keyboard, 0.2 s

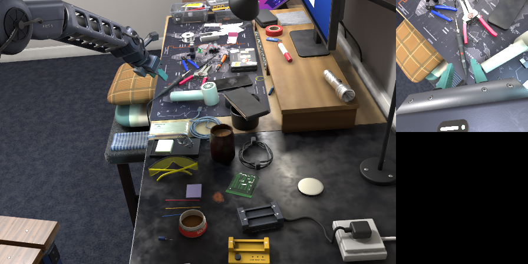R -200 718 1329, 33 81 49, 82 0 -57, 40. Camera 800, -5 59 81, 100 9 0

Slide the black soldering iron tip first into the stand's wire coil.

> d7 f15 w9
